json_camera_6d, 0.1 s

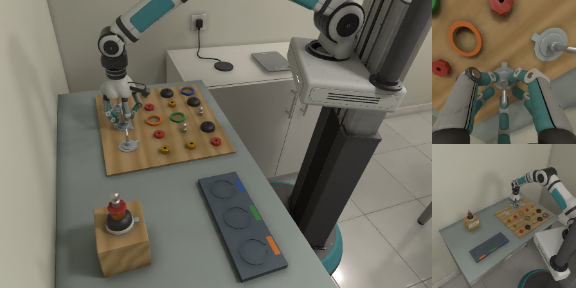R -310 -93 1040, -8 76 64, -96 12 -26, 36, tips 0 -27 146, 25 -8 147, 14 19 146, -15 22 147, -25 -8 147. Base. Camera 668, 8 -77 -64
{"arm": {"position": [-0.310, -0.093, 1.040], "rotation": [0.279, 0.636, -0.719, -0.957, 0.121, -0.264], "gripper": 0.036, "thumb": [0.000, -0.027, 0.146], "index": [0.025, -0.008, 0.147], "middle": [0.014, 0.019, 0.146], "ring": [-0.015, 0.022, 0.147], "little": [-0.025, -0.008, 0.147]}, "base": [0.000, 0.000, 0.000]}

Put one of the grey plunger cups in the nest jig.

{"arm": {"position": [-0.311, -0.082, 1.049], "rotation": [0.279, 0.636, -0.719, -0.957, 0.119, -0.266], "gripper": 0.028, "thumb": [0.000, -0.023, 0.146], "index": [0.021, -0.007, 0.147], "middle": [0.011, 0.015, 0.146], "ring": [-0.012, 0.018, 0.147], "little": [-0.020, -0.007, 0.147]}, "base": [0.000, 0.000, 0.000]}
